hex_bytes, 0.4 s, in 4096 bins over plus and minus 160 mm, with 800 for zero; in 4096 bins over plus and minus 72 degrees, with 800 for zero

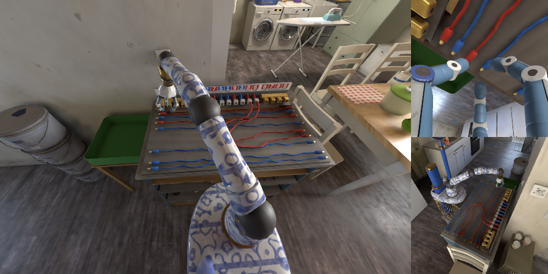R -215 511 592, -23 97 -2, 21 3 -98, 35, tips 0 -25 146, 22 13 147, -22 14 146. Base. Head -4 53. Camera 652, 0 80 60, 100 0 0

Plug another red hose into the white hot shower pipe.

800800800800800800C0E80080080080080080080080080083BAB17FE800800
